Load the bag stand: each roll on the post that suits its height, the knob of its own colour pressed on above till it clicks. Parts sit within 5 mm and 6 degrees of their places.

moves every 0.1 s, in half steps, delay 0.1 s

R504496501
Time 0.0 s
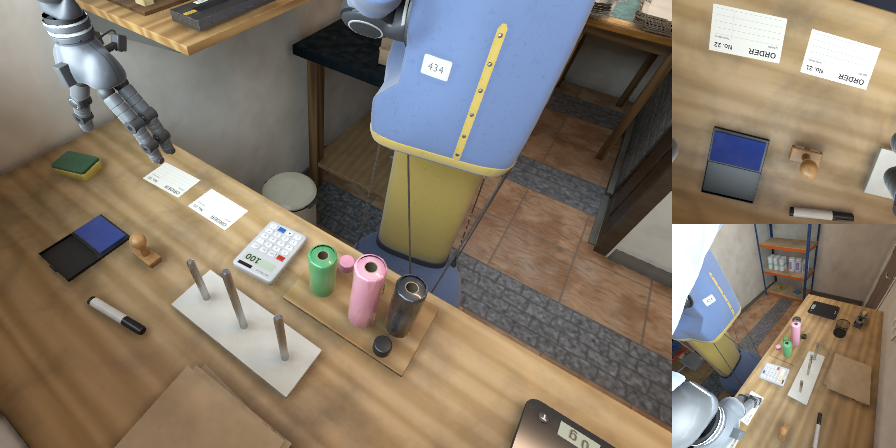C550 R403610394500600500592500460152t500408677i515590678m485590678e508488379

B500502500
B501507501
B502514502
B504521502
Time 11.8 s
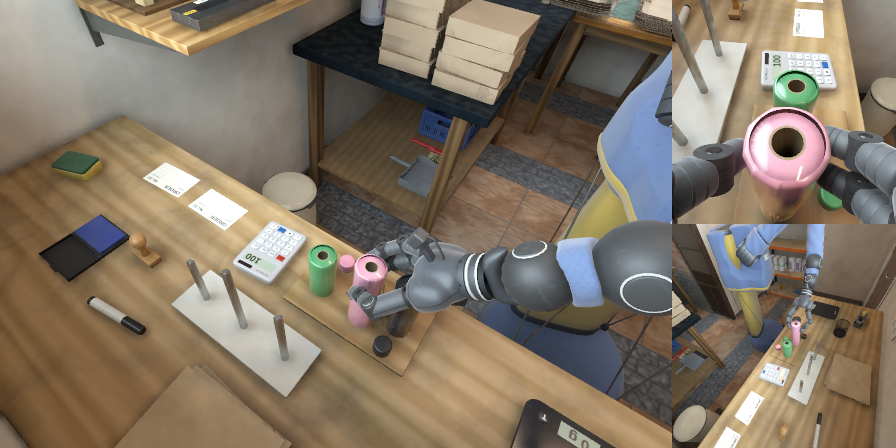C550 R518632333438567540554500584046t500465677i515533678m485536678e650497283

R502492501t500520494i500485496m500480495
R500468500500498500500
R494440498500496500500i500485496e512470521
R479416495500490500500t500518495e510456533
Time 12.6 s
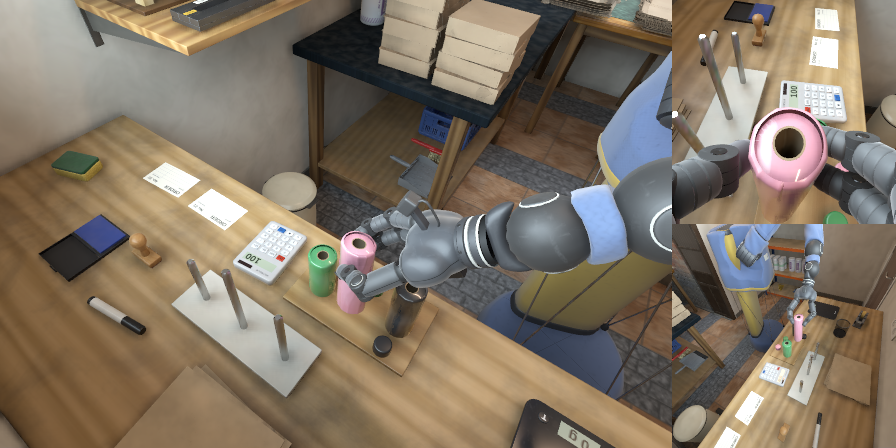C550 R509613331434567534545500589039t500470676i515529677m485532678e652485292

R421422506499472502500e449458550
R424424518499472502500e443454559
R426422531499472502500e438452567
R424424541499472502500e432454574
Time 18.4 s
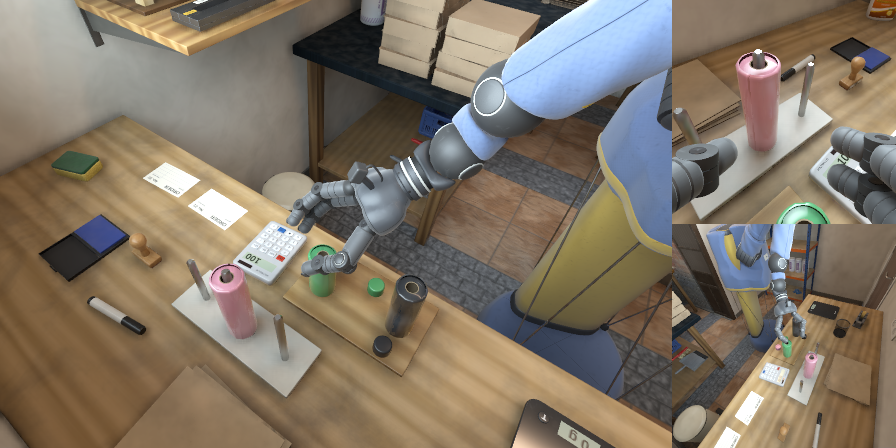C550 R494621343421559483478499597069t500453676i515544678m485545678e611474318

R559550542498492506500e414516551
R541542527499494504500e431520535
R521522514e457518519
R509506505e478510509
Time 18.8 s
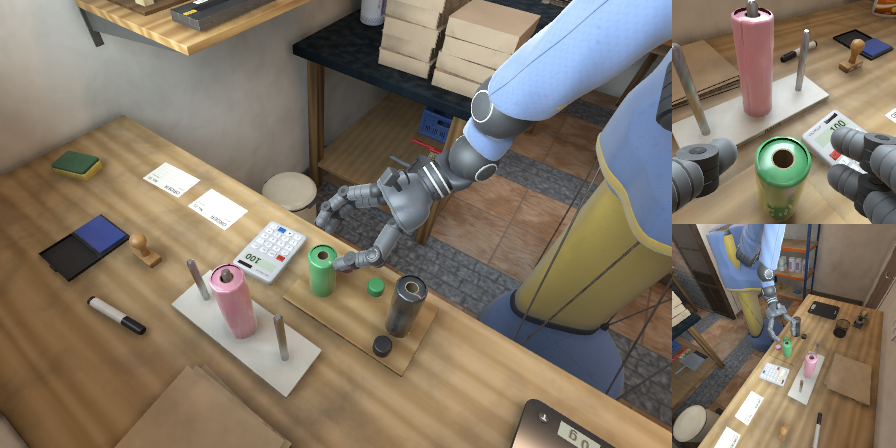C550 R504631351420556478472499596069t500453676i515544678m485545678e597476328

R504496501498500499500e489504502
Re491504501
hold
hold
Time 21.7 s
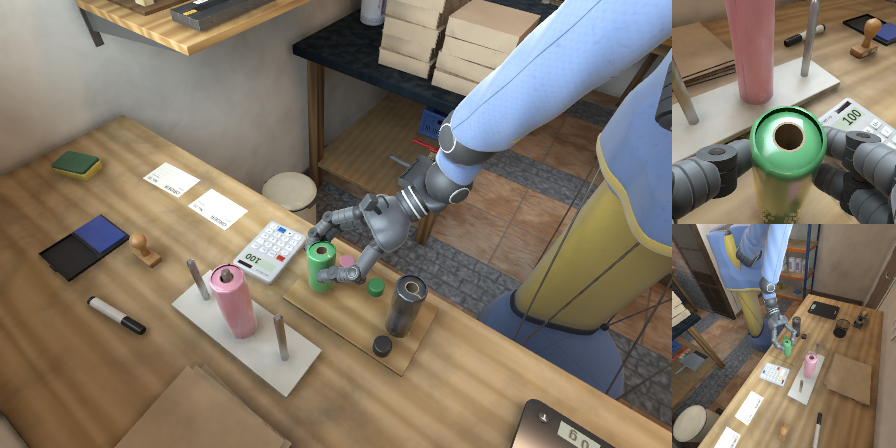C550 R497642349421557476470500595040t500469675i515530677m485532677e584485329

R435414509498474499500e482446623
R423422507497472501500e474468610
R412432503499470502500e465486600
R406438501499468502500e459512558
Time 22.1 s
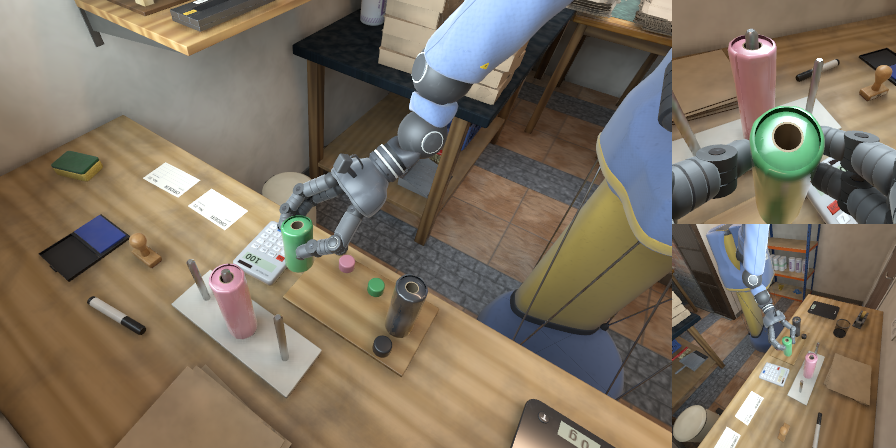C550 R485625350427557462454500589039t500469675i515529677m485531678e582473352

R406444497500466500500e449534525
R403448492500466500500e441540530
R405454481497468501500e437538546
R406460471497470501500e437544548
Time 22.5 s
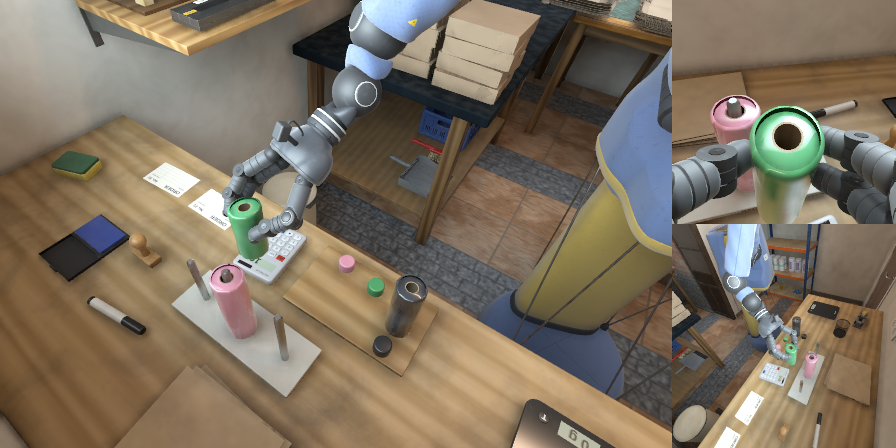C550 R465614348438557446434500575039t500469675i515529677m485531678e575475360

R417470454499474502500e442548533
R428478439499478502500e447548518
R451488440499484502500e458542506
R470492451497490501500
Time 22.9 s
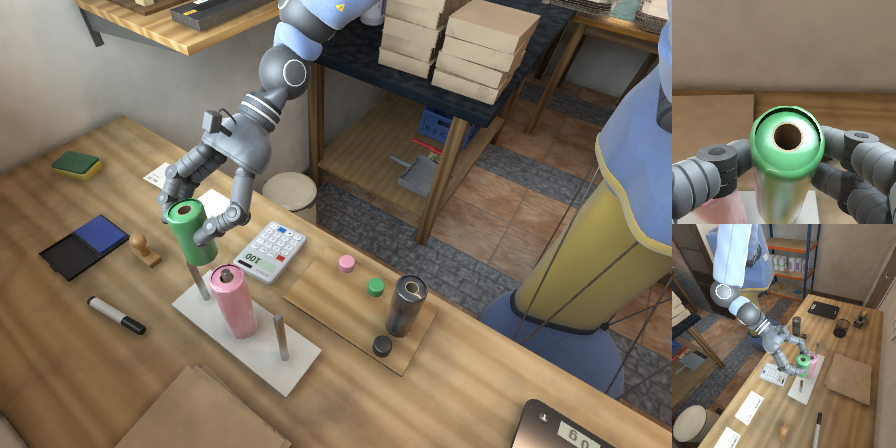C550 R447608339450557435421500561039t500469675i515529677m485531678e565483367

R488494475
R500496494499500502500
hold
R504496501
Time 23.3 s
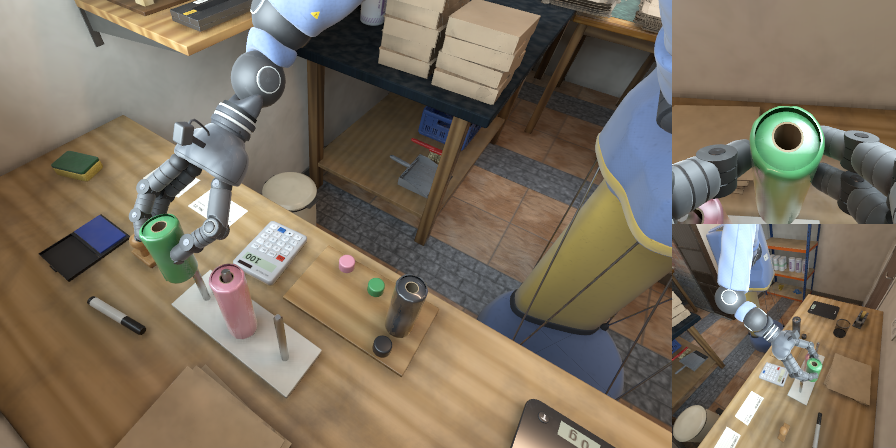C550 R442607332453557432418500557039t500469675i515529677m485531678e562486366

hold
hold
R500504525499500502500
R498512548
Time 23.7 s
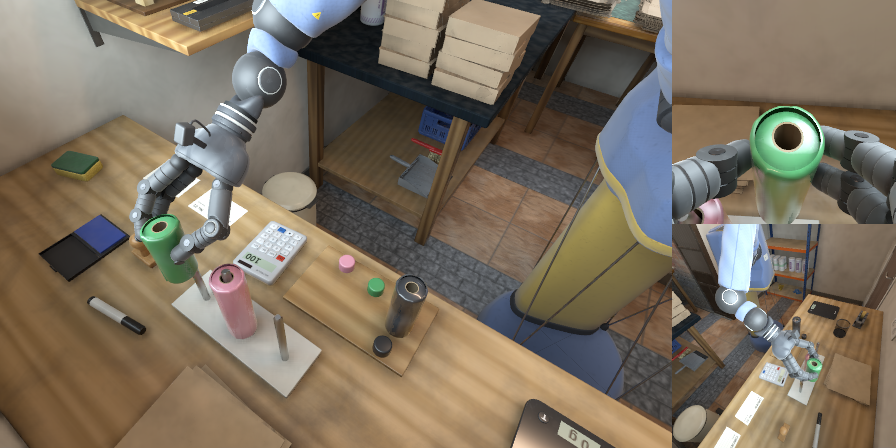C550 R442608332453557432418500557039t500469675i515529677m485531678e562486366

R497522550
R498528535499500502500e467530529
R502532518
R504532506
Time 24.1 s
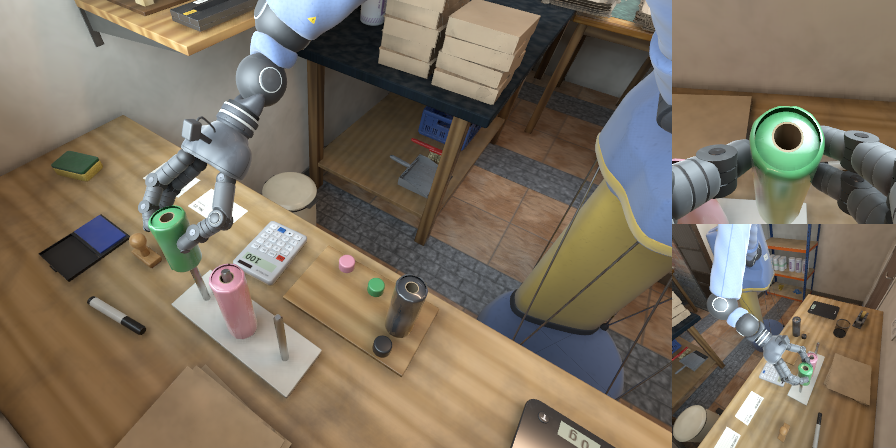C550 R441613341452556432418499557039t500469675i515529677m485531678e557490371

R504540501
R504554501
R503574503e454558516
R503590503e448566520
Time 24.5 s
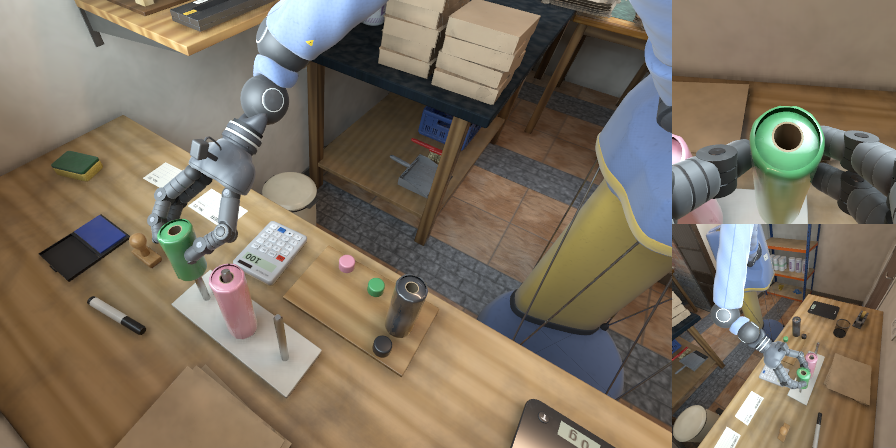C550 R441624341452556432418499557039t500469675i515529677m485531678e552497372

R503588503e451568519
R504578501e457564515
R504556501e466552511
R504534501e475540510
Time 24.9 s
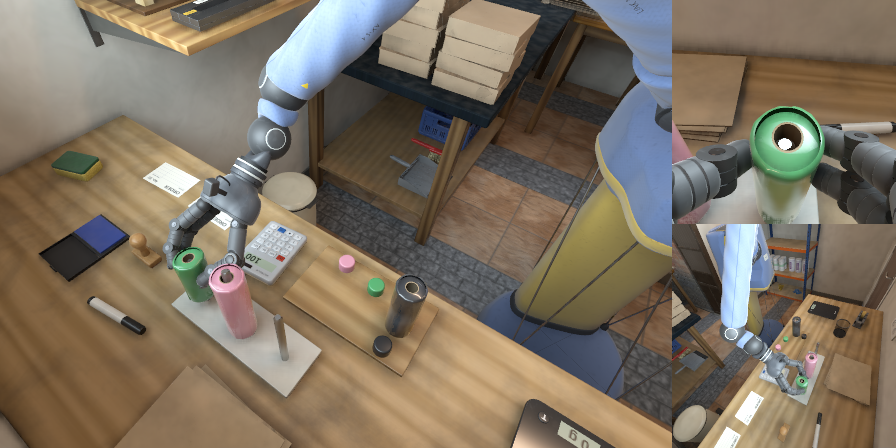C550 R441641341452556432418499557039t500468675i515529677m485531678e545506374

R504514501
hold
hold
hold
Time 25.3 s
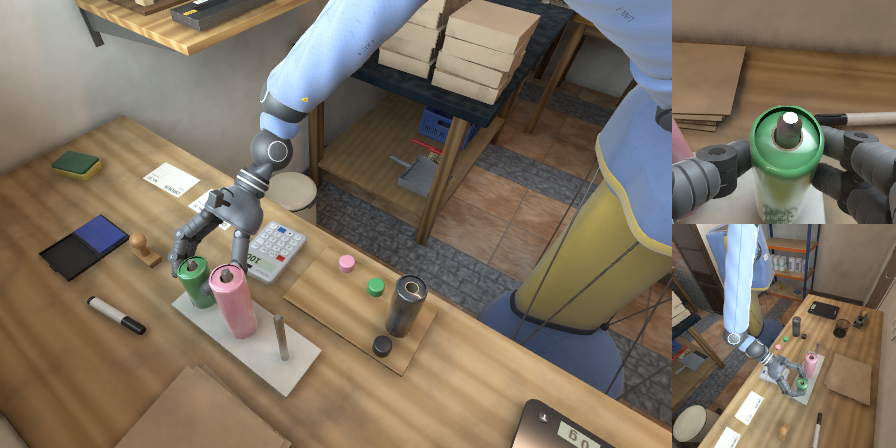C550 R441645341452555432418499557039t500468675i515528677m485531678e543509375

R501498503500500500500
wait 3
Rt500516496i500489498m500486496
Rt500507498i500496499m500494498
Rt500499500i500501500m500501500
Rt500498500i500502500m500502500
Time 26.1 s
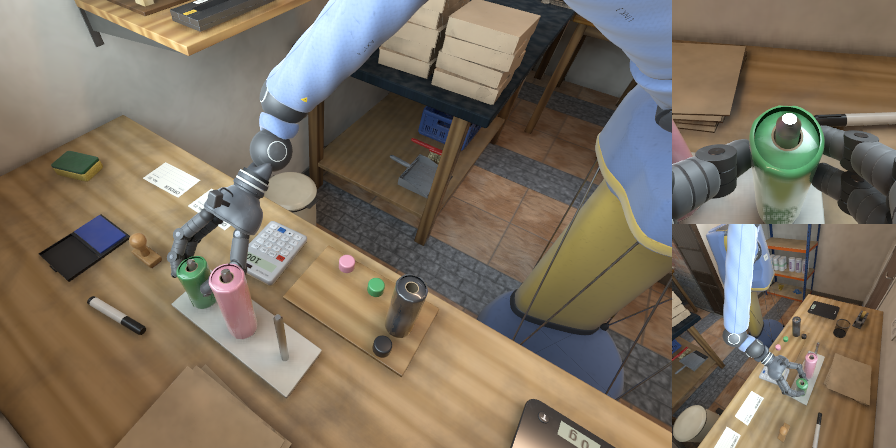C550 R441645341452555432418499557040t500468675i515529677m485532678e543509375

Rt500497500i500502500m500502500
Rt500497500i500503500m500503500
Rt500490500i500513500m500511500
Rt500487500i500513500m500512500
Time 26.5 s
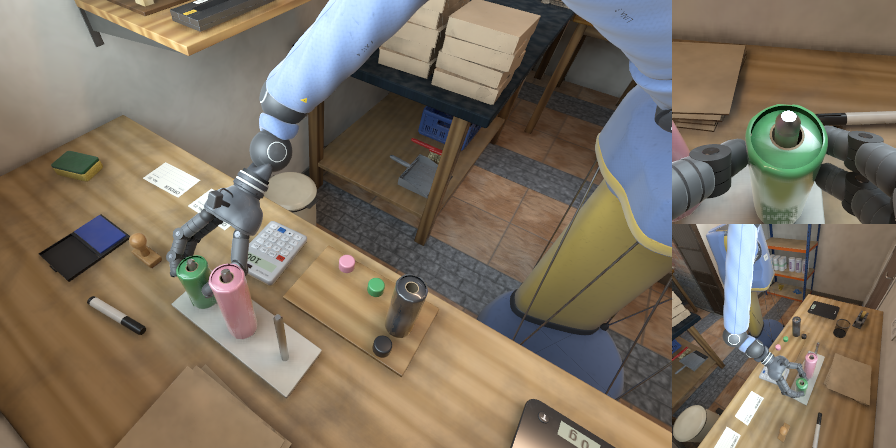C550 R441646341452555432418499557048t500463676i515533678m485535678e543509375

Rt500492501m500508500
Ri500504500
hold
R516496520
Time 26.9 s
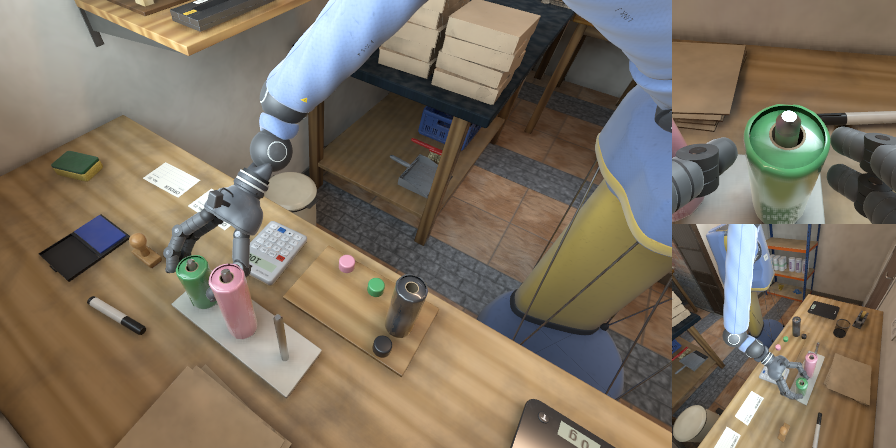C550 R441646341452555432418499557069t500453676i515544678m485545678e543509375

R532494543
R554488563500496500500e496498528
R572478572500494500500e501490534
R589466561498492499500e508480524
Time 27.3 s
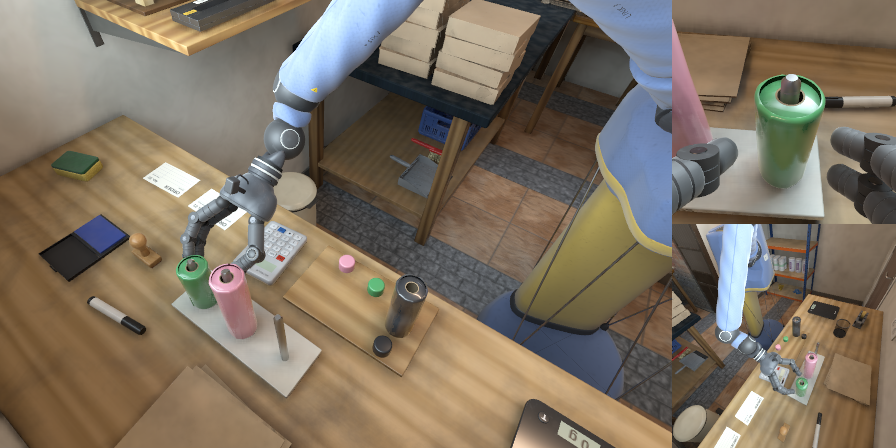C550 R449644351453556432417498556068t500454677i515544678m485545678e544507377

R599458537498490499500e516472510
R605452509498488499500e524464498
R604450488499486497500e528462487
R604448471501486498500e535458478
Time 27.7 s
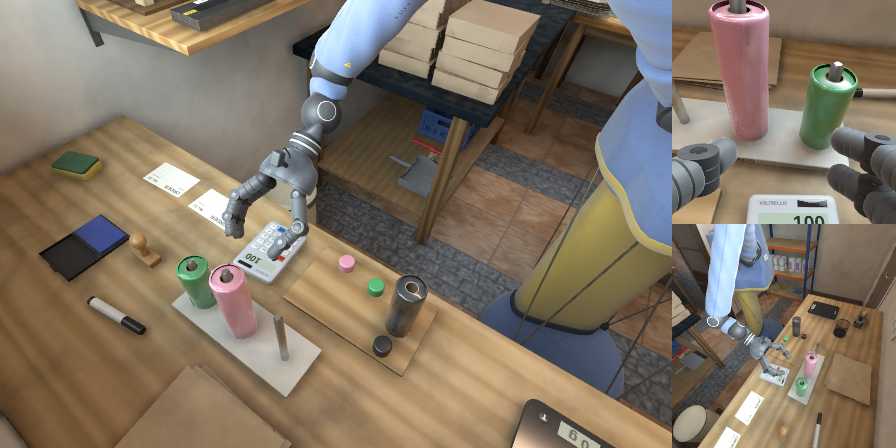C550 R469636357457555429414499551068t500454677i515544678m485545678e549499378

R604450464501486498500e538458475
R606456463501488498500e539460473
R607458466501488498500
R609464468501488498500
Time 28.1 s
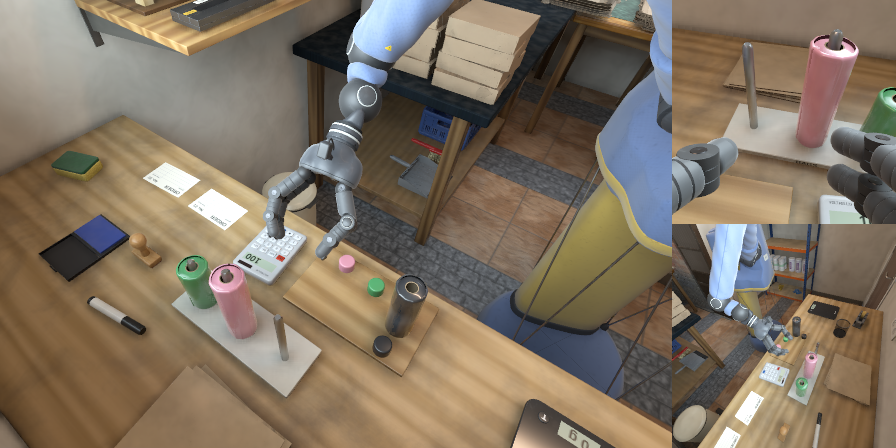C550 R491627350463556426410499544068t500454677i515544678m485545678e559488372

R612470471501490496500
R616480473501490496500e537470479
R617486473501490496500e532472486
R614496470501492498500e531466521
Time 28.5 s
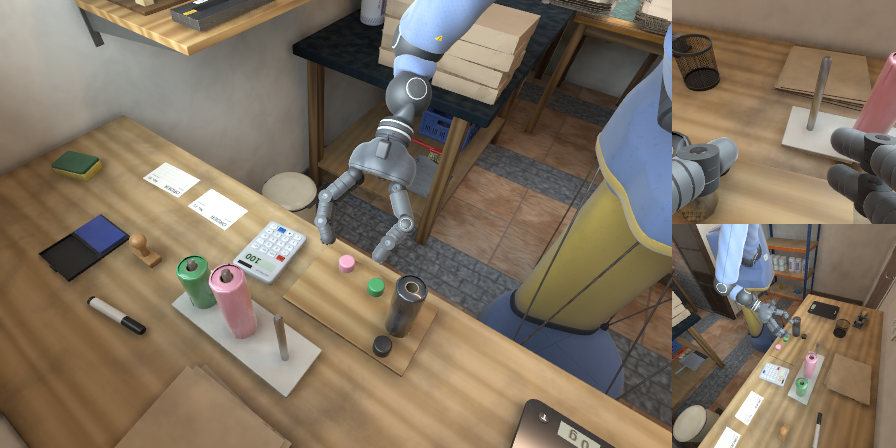C550 R514622344468558425408499539068t500454677i515544678m485545678e569479365

R610502464503492499500e528466529
R591506464e518482510
R566506468501494496500
R537504479
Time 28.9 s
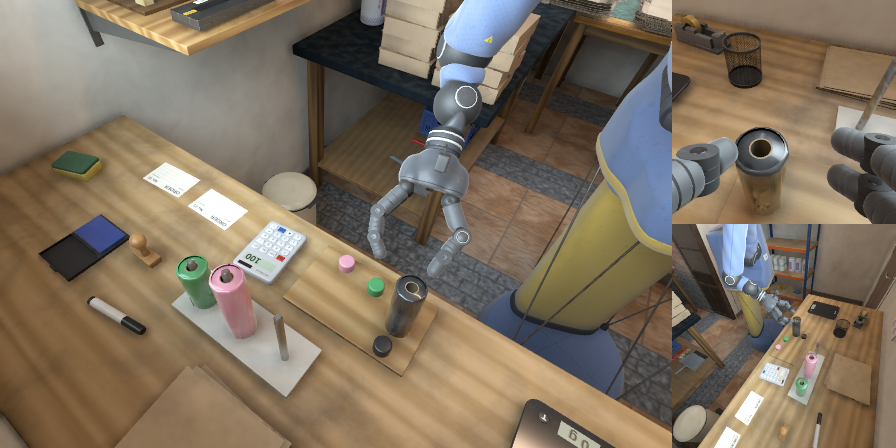C550 R534623337471558424407499535068t500454677i515544678m485545678e576472368

R513500492
hold
hold
hold
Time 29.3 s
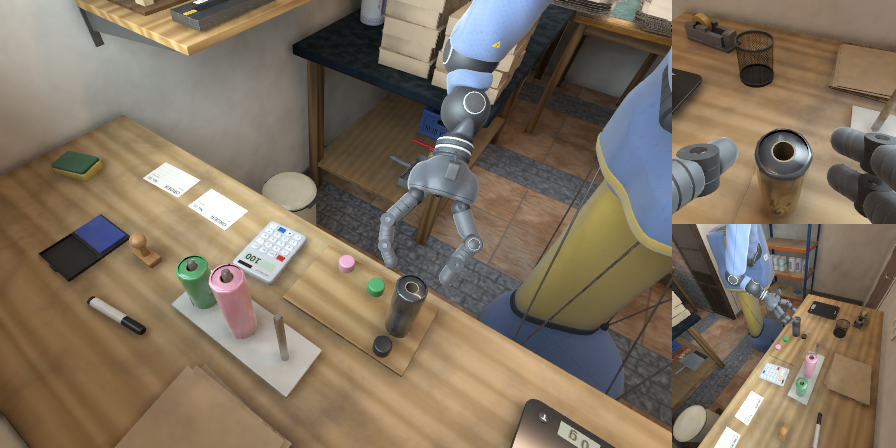C550 R536624335473559424406500534068t500454677i515544678m485545678e577472366

hold
R503516492
R499538485
R495552483
